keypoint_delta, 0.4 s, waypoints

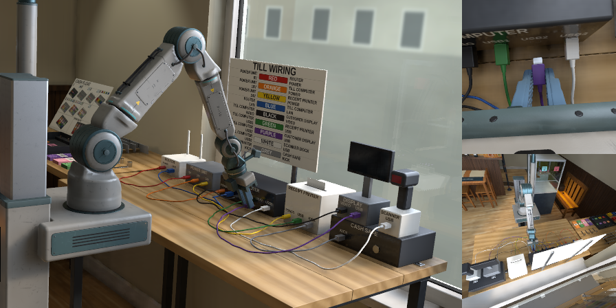R 96 553 2002, 35 89 28, 63 0 -78, 16. Base. Camera 1410, 1 19 98, 100 -7 0

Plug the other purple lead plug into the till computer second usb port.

R505500505513499489493498514 B500500500
